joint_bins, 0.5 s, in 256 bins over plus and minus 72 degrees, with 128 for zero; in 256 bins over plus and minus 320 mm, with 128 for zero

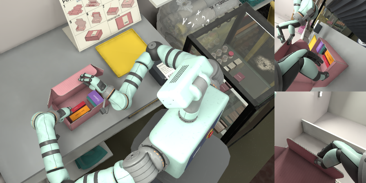R joints 69 24 -86 108 -4 -117 143, 498 47 1085, 92 18 -34, 35 -5 94, 0, tips 13 32 104, 18 41 105, 4 42 106. L joints 38 49 -27 96 116 -87 -43, 484 192 956, 23 -9 -97, 12 99 -7, 29, tips 13 -18 104, 18 -60 105, 3 -60 105. Torso joints 301. Base. Camera -76 549 2340, 24 -42 -87, -80 -60 7

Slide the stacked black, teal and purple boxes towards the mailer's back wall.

128 128 128 128 128 128 128 0 128 128 128 128 128 128 128 128 128 124 119 126 119 118 129 117 47 128 128 128 128 130 128 128 131 128 128 128 128 128
